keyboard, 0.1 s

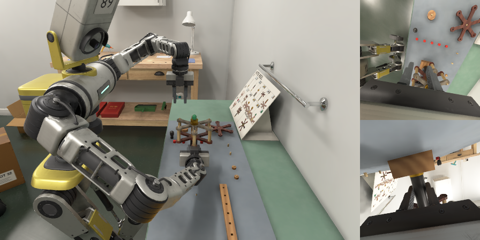R 58 542 831, 3 14 99, -100 0 3, 29. L 0 368 938, 0 100 1, 100 0 -4, 33. Base. Camera 1386, 0 44 90, 100 0 0

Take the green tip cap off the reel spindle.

R> x29 L> d10 r1 s20
